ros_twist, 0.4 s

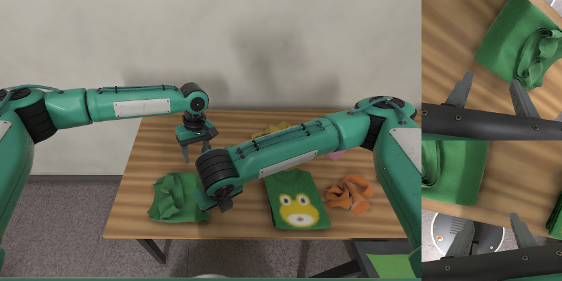R 372 -23 890, 13 -6 -99, 43 -89 11, 56. L 538 51 888, -22 1 -98, -42 90 10, 58. Base. Head 0 49. Camera 134 1 1429, 66 0 -75, 0 -100 0

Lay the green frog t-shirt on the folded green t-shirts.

right_twist: {linear: {x: 0.008, y: 0.058, z: -0.041}, angular: {x: 0.16, y: -0.03, z: -0.64}}
right_gripper: {position: 0.060}
left_twist: {linear: {x: -0.021, y: -0.026, z: -0.041}, angular: {x: -0.12, y: -0.10, z: -0.63}}
left_gripper: {position: 0.058}
cmd_vel: {linear: {x: 0.000, y: 0.000}, angular: {z: 0.000}}
head: {pan: 0.00, tilt: 0.00}
